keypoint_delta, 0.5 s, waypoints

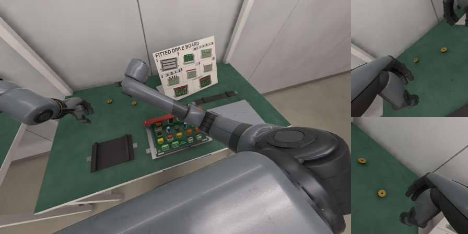R -191 460 474, 0 100 -1, -33 1 94, 40, tips 17 19 124, 26 75 125, 6 75 125, -13 40 66. L -387 429 291, 0 100 0, 31 1 -95, 35, tips 17 -21 124, 26 -72 125, 6 -72 125, -13 -40 66. Base. Head -21 56. Camera 579, 0 83 56, 100 0 0

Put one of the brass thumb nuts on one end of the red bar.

R420582518501501497498499506t500500500i500500500r500501499 L500500500t500499500i500501500m500501500r500500500 E500500
